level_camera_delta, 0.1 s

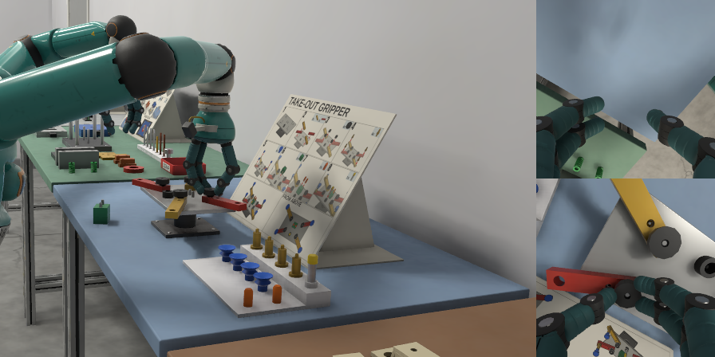R -96 268 1282, 0 100 1, -87 -1 50, 16, tips 0 -17 144, 12 16 146, -12 16 146. L -353 212 1671, 0 100 0, -57 0 -82, 41, tips 0 30 145, 12 -29 146, -12 -29 146. Base. Camera 1217, 1 19 98, 100 -5 0

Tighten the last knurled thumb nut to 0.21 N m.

R499499499500558500485t500518492i500487495m500486495 L500500500500500500499t500500500i500500500m500501500 B500500500
